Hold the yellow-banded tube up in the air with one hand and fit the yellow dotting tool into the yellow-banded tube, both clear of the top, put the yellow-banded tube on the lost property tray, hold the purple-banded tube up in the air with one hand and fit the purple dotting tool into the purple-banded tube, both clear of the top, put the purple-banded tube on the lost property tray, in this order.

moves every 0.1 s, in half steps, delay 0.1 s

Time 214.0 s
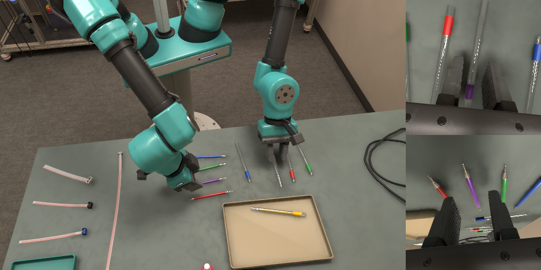C553 R489672340542590510478500598038 L545676359504588454401499490027

L499512499
L500510500
L500508500
L500508500
L500508500
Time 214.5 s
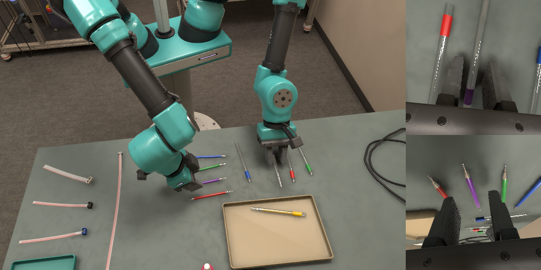C553 R489672340542590510478500598038 L545678358505589454401500489027

L500508500
L500500500
hold
hold
hold
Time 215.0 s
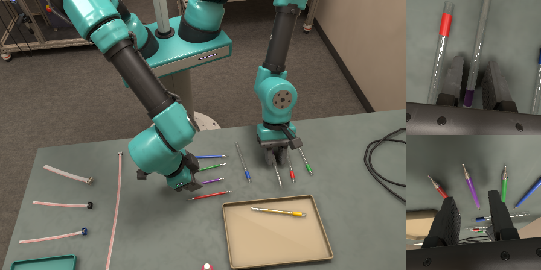C553 R489672340542590510478500598038 L545679358505589454401500489027

hold
hold
L500500500500500500473
hold
hold
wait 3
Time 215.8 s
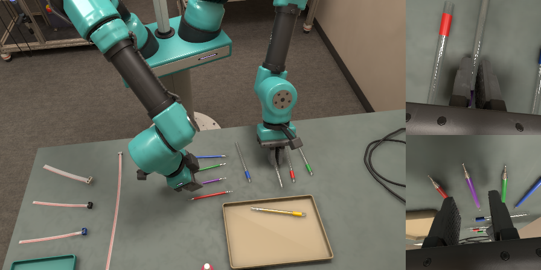C553 R489672340542590510478500598038 L545679358505589454401500489010

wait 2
R500502500500500500486
R501506501
R503510500
R503510500500498500500
R501510501
R501510501
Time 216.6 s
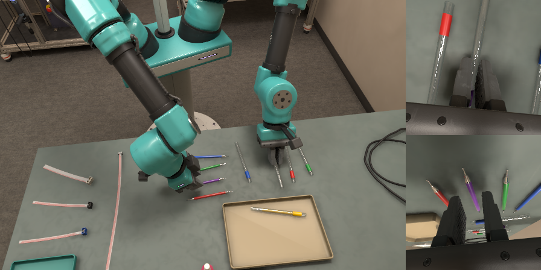C553 R489675340542590510477500597024 L545679358505589454401500489010

R501510499
R501512499
R500510500
R500510500
R500508500
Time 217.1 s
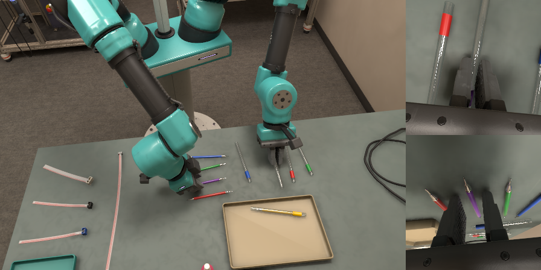C553 R490678340542590510477500597024 L545679358505589454401500489010

R500508500
R500508500
R500500500
hold
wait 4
R500500500500500500476
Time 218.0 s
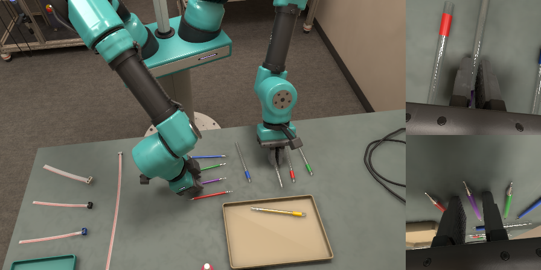C553 R490678340542590510477500597024 L545679358505589454401500489010

hold
hold
hold
hold
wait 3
R500490500 L500494500
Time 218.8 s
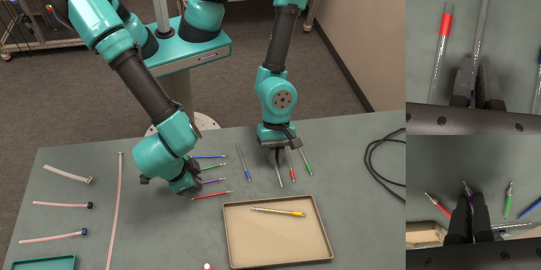C553 R490678340542590510477500597006 L545679358505589454401500489010

R499474499500498500500 L499488501
R496452493499496501500 L494476500
R495434486497492503500 L489466499
R492426483493482507500 L479460500496500496500
R490428480488472511500 L470460500492502494500
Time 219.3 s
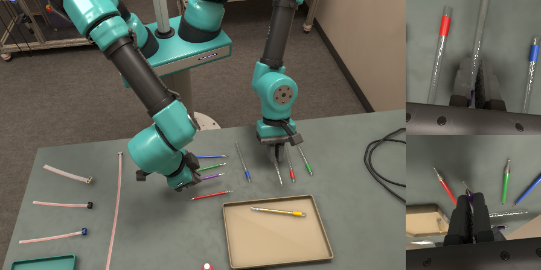C553 R489666338540591510472502596006 L543673358505588453401500489010

R490436477487468512500 L469466499489502491500
R490442477487468515500 L466474498486502491500
R488444475487470515500 L458476498484502488500
R490444474487468512500 L448474499482504486500
R490446474487468512500 L436474498478504485500
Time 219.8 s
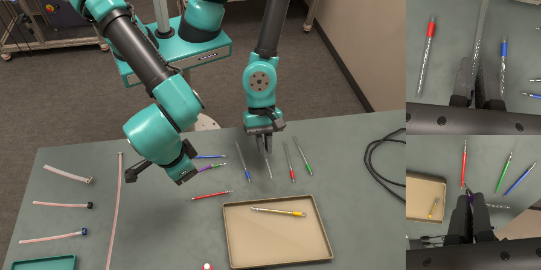C553 R485648332525597508444508583006 L533664358513581442401509491010

R488448475487468512500 L432476500478504485500
R487448474485468513500 L422478498477504483500
R488448475485468513500 L421480499478504482500
R490452477487468512500 L421480499480504483500
R490456477487468512500 L422480501478502485500
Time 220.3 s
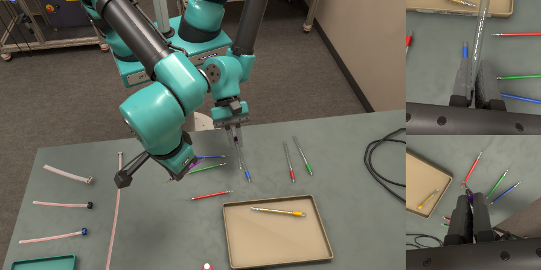C553 R482633325511599500420509560006 L513658358522564426403523491010

R491460478487468512500 L422482501477502483500
R491462481487470512500 L422480501478504482500
R492466483487470512500 L428478498480504483500
R494470487487468512500 L438480500482502486500
R493474490487472512500 L449482500486502488500
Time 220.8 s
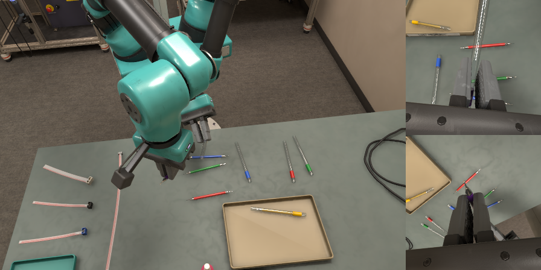C553 R480622319500599488405504529006 L490651358528542414408536487010

R495480494490476509500 L460486501488502490500
R497490503493484507500 L476490500490502492500
R500498508 L487494501
R501500507499498501500 L492496500
R500502503500498500500
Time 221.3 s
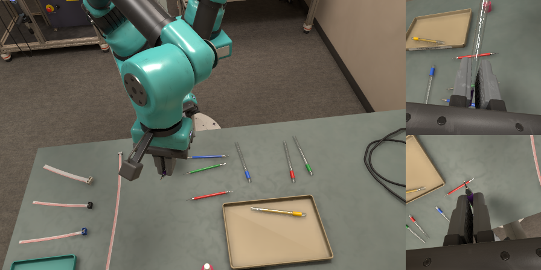C553 R479619320497598482402500517006 L484649358529535411410540486010

hold
R500500500
hold
R498500504
R498502510499502499500
R501506516
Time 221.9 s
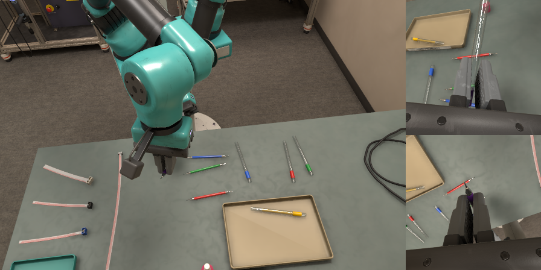C553 R479619320497598482401500517006 L484649358529535411410540486010

R503512521
R503514521
R502512517
R502510514
R503510516
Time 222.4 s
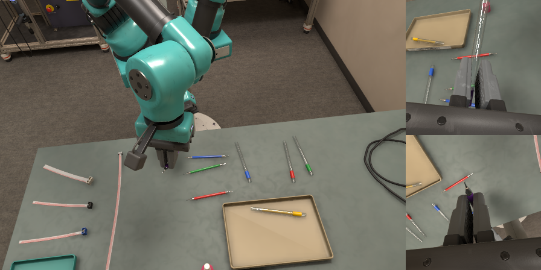C553 R479623325497598481402501517006 L484649358529535411410540486010

R503514519
R503516521
R504518526
R504522531
R506524533
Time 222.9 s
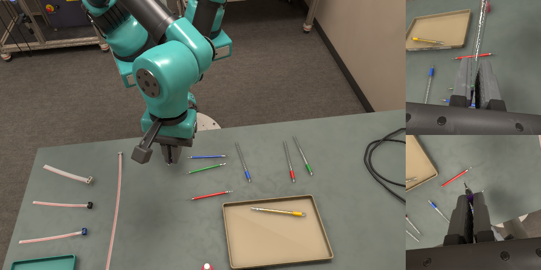C553 R481628332497598481402501518006 L484649358529535411410540486010

R504524531
R504520529
R504516526
R503512519
R502510511
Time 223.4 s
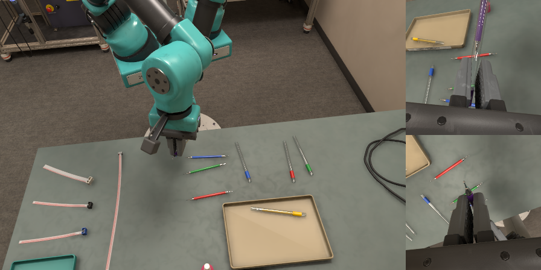C553 R482633339497598481402501517006 L484649358529535411410540486010

hold
hold
hold
R500500500499500501518
hold
hold
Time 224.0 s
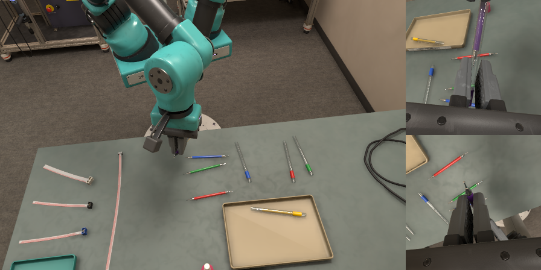C553 R482634340497598481402500517017 L484649358529535411410540486010

hold
hold
hold
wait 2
R499492496500500500514 L508504490
R495478491 L517508480
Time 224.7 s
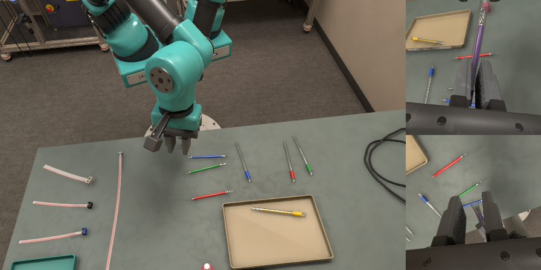C553 R482633340497598481402500517024 L484649358529535411410540486010

R489458488 L532514460503494506500
R482440489496498496500 L544520444508490512500
R464434503488496490500 L550522439513484518500
R444440519480496483500 L550520439517480522500
R433486531477496483500 L548520440519480524500
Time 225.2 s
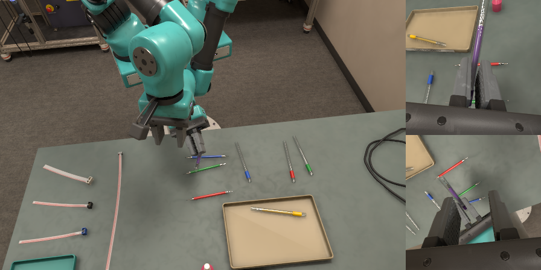C553 R473618340505596472402509515038 L496654343534547419407531479010

R436534539480498483500 L548518440519480526500
R441552540485498487500 L548518440519478526500
R452546533489498491500 L548518443519478524500
R466530522 L545520446519478524500
R477512513 L541520450517478522500
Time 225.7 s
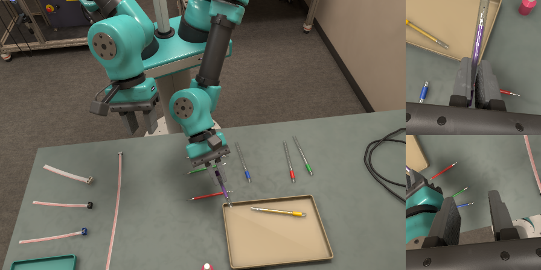C553 R460627349514591460403520511038 L508659328536567434407515465010

R487504506 L536518454517480519500
L533518459517482519500
R500500500 L530520465516480521500
L526524466516480521500
L523532466515484519500
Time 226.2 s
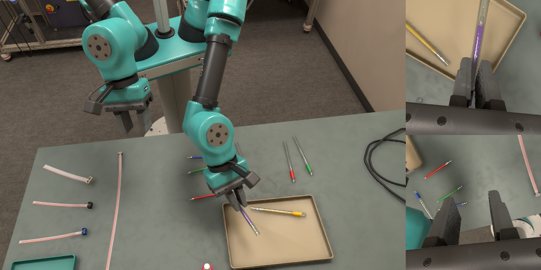C553 R458628350514591460403520511038 L517665316531582453413504450010

L524540467512488516500
L517538480507492507500
L506530489
L502516496
hold
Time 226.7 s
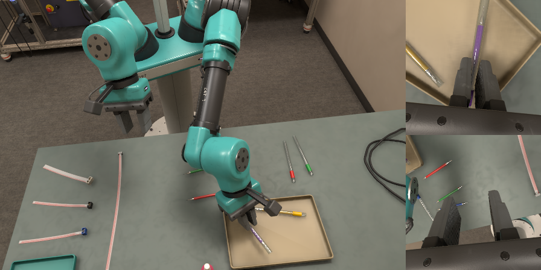C553 R458628350514591460403520511038 L522674310527588461418500443010

hold
hold
L497502500501500501500
L497506500
L499510501501500501500
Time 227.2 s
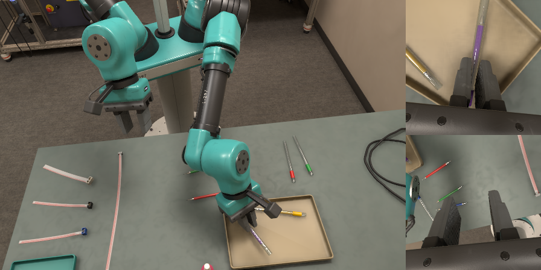C553 R458628350514591460403520511038 L522675310526588461418500443010

L499512501
L500512500
L500510500
L500508500
L500508500
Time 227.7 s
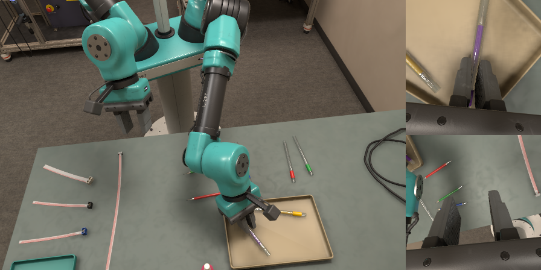C553 R458628350514591460403520511038 L521677310526589462418500443010

L500508500
L500508500
L500512500
L500500500
hold
hold
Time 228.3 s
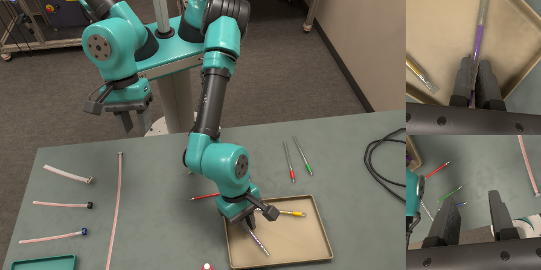C553 R458628350514591460403520511038 L521678310526589462418500443010

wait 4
L500498500
hold
hold
L500500500
hold
L500500500500500500510
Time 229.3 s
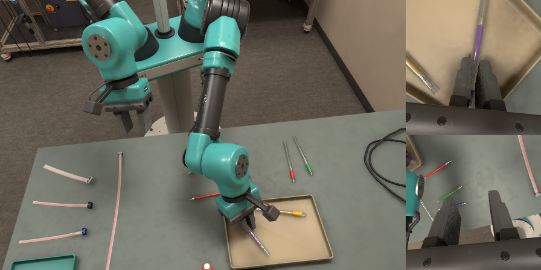C553 R458628350514591460403520511038 L521678310526589462418500443010

L500500500500500500508
hold
hold
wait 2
L501488501
L503472503
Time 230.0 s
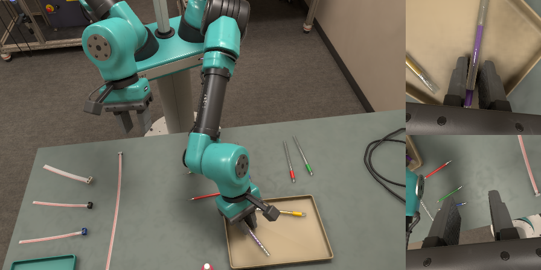C553 R458628350514591460403520511038 L521678310526589462418500443018

L505450512
L512436525501502501520
L522422542500504508500
L530424559498506513500
L535428568499506514500
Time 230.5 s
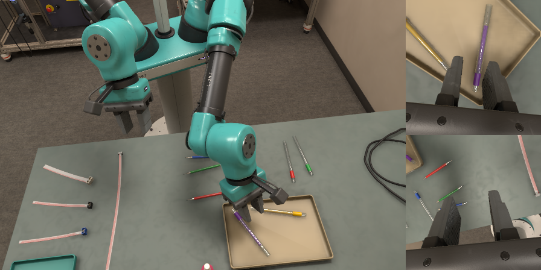C553 R458628350514591460403520511038 L526659319520589460416495446038

L536436573499506514500
L536440570499506514500
L528448558498506513500
L519462539500504508500
L512476522501502504500
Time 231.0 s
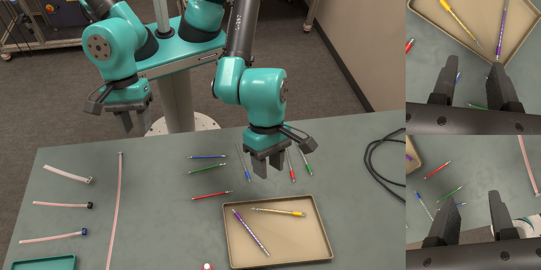C553 R458628350514591460403520511038 L534645335509590458415485450038

L504490510
hold
hold
hold
hold
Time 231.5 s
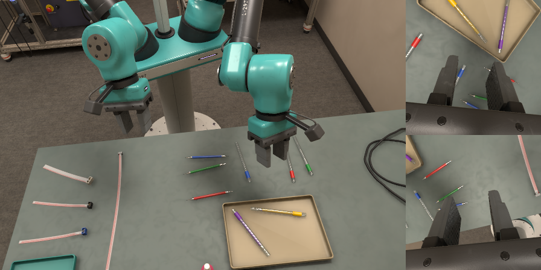C553 R458628350514591460403520511038 L535643337507591458414484451038

hold
hold
hold
hold
hold
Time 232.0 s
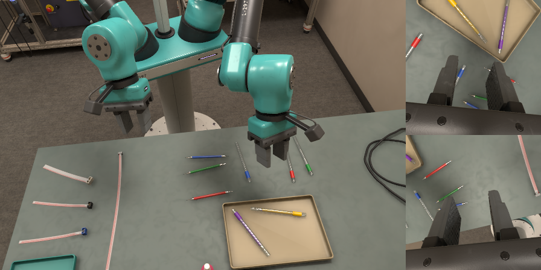C553 R458628350514591460403520511038 L535643337507591458414484451038

done
